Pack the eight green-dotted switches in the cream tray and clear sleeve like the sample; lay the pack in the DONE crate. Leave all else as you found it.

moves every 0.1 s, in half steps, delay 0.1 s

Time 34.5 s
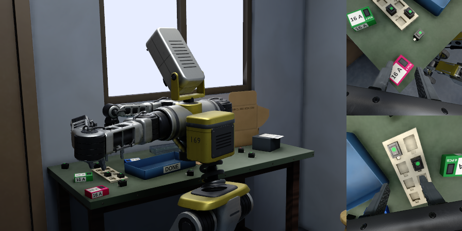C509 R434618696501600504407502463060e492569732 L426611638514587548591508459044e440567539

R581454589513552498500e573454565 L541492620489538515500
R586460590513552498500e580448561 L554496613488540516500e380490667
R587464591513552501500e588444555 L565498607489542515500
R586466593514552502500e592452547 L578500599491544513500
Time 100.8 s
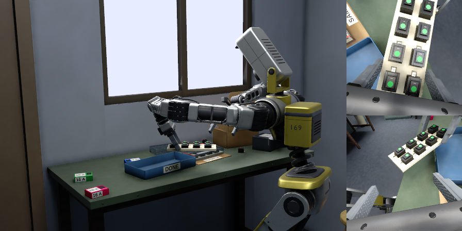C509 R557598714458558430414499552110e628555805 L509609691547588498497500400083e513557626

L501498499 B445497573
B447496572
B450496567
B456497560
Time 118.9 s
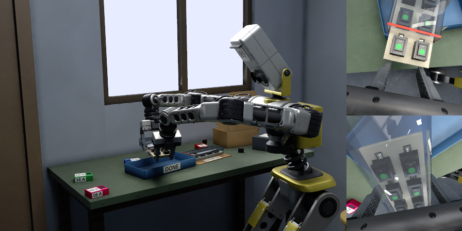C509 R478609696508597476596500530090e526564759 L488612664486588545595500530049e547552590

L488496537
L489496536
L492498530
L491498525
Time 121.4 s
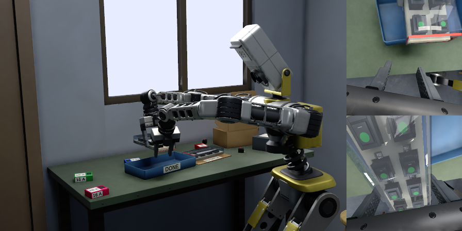C509 R480606700516596479579500561090e525563758 L487609666486588545595500530049e547551592

R508498521500450500500
R510500522500450500500
R508502521500450500500
R508502521500450500500
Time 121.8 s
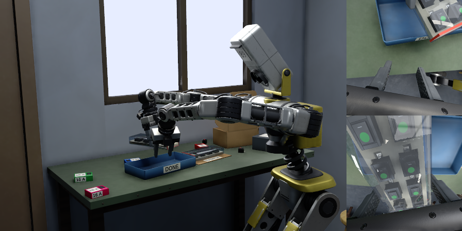C509 R482605705523596486551500586090e525563757 L487609666486588545595500530049e547551592

R508504521500450500500
R508506521500450500500
R510506522500450500500
R510508522500450500500e501494501
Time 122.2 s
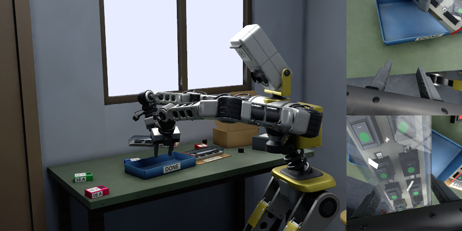C509 R484606709527596495516500599090e524564757 L487609666486588545595500530049e547551592

R508510521500450500500
R508512521500450500500
R508516521500450500500
R508522521500450500500
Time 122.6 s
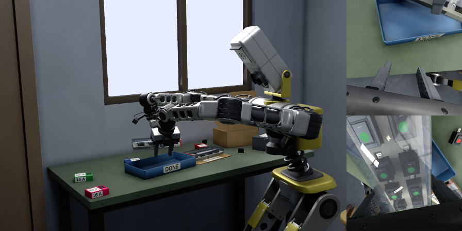C509 R486609714527596506478500598090e525564758 L487609666486588545595500530049e547552592

R508526521500452500500
R507536519501454499500
R507544517501460499500
R505544510500474500500
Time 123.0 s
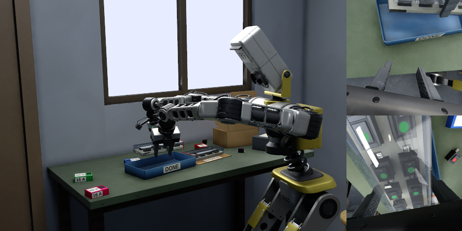C509 R487615718524596515445500583090e527566760 L487609666486588545595500530049e547552592

R503536505500486500500
R500520503
R500506500
R500500500499500501500
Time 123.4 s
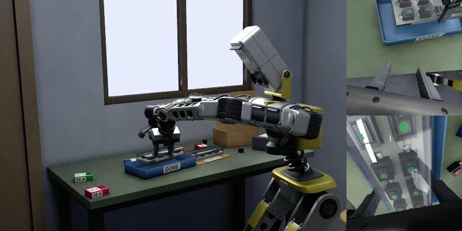C509 R488623720522596519434500575090e527568761 L487609666486588545595500530049e547552592

hold
R500498500
hold
hold
R499510501e501498499
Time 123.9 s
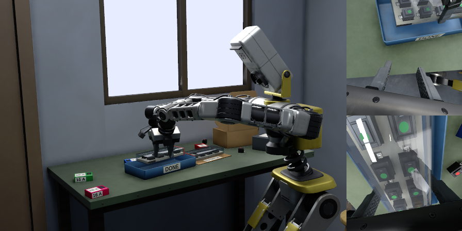C509 R488623720521596518434500575090e527568761 L487609666486588545595500530049e547552592

R496524502499500501500e501500501
R496532502e500504500
R499534501
R499532501
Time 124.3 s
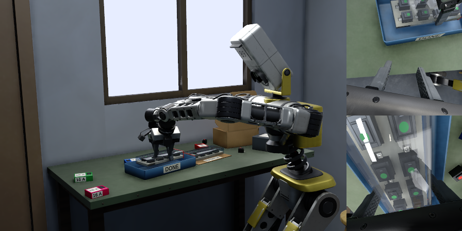C509 R488627720521596518434500575090e527569761 L487609666486588545595500530049e547551592

R500532500
R500528500
R500520500
R500510500
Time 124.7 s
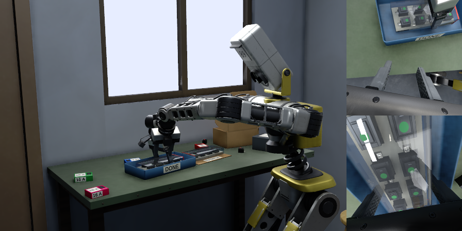C509 R488634721521596518434500575090e527571760 L487609666486588545595500530049e547551592

hold
hold
R500500500500500500511
hold
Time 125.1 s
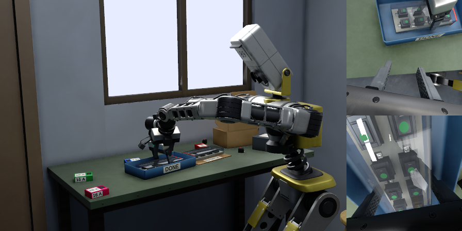C509 R487636721521596518434500575090e527571760 L487609666486588545595500530049e547551592

hold
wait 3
R501496499
R500476500
R500452500
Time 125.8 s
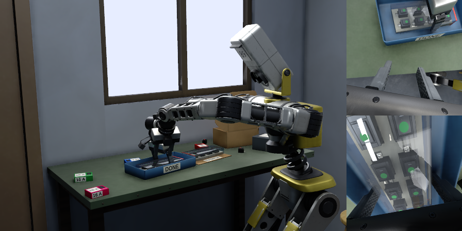C509 R488636720521596518434500575101e527571760 L487609666486588545595500530049e547551592

R503424500
R511404499
R537400498
R561410495
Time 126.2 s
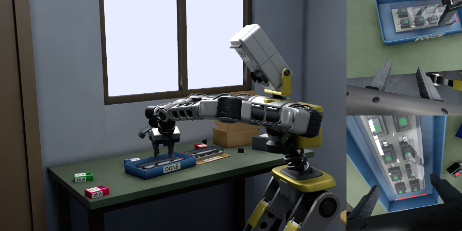C509 R488621720520596518434500575101e528567762 L487609666486588545595500530049e547551592

R571434496
R571460496
R556484497
R538500496
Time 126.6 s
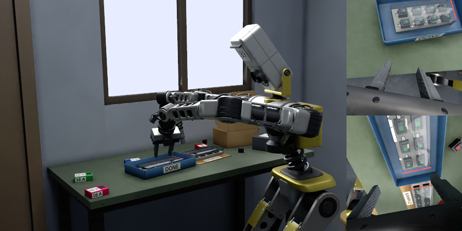C509 R502606719520596518434500575101e533563767 L487609666486588545595500530049e547551592

R518506498
hold
hold
hold
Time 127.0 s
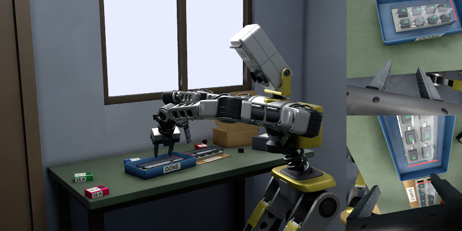C509 R507606719521596518434500575101e535564769 L487609666486588545595500530049e547551592

hold
hold
hold
hold
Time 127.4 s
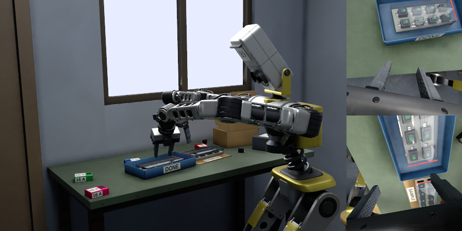C509 R507606719521596518434500575101e535564769 L487609666486588545595500530049e547551592

hold
hold
hold
hold
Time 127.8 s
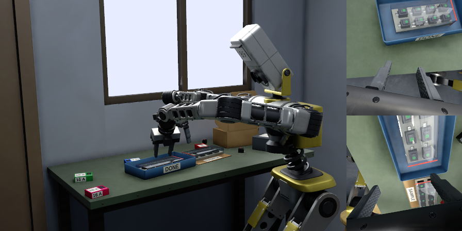C509 R507606719521596518434500575101e535564769 L487609666486588545595500530049e547551592

done
